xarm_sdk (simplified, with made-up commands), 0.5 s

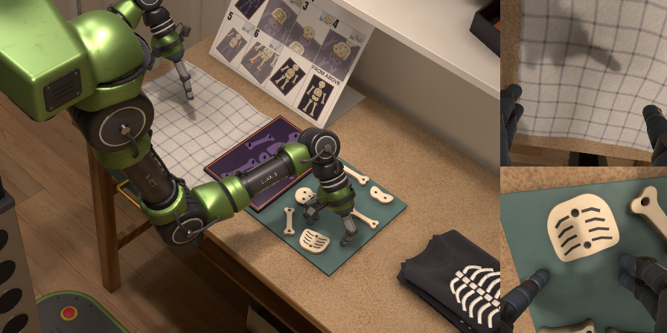R 536 -411 825, 0 0 -100, 0 100 0, 74, tips 0 -46 146, 12 45 147, -12 45 147. L 540 139 913, -1 0 -100, 9 -100 0, 126, tips 0 75 145, 12 -74 147, -12 -74 147. Base. Camera -475 -984 2248, 53 43 -73, 69 -72 7
right.set_servo_cartesian([536.5, -411.0, 824.6, 179.9, -0.1, 179.8])
right.set_gripper_position(501)
right.move_thumb(0.0, -46.3, 145.5)
right.move_index(11.5, 45.2, 146.7)
right.move_middle(-11.5, 45.2, 146.7)
left.set_servo_cartesian([540.2, 138.9, 913.3, -180.0, 0.3, 4.9])
left.set_gripper_position(850)
left.move_thumb(0.0, 75.2, 145.4)
left.move_index(11.5, -74.1, 146.5)
left.move_middle(-11.5, -74.1, 146.5)
base.move(0.0, 0.0, 0.0)

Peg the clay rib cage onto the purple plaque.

right.set_servo_cartesian([529.3, -410.6, 859.5, 180.1, 0.0, 177.5])
right.set_gripper_position(422)
right.move_thumb(0.0, -41.8, 145.5)
right.move_index(11.5, 42.0, 146.7)
right.move_middle(-11.5, 42.0, 146.7)
left.set_servo_cartesian([540.2, 138.8, 913.0, -180.0, 0.3, 4.9])
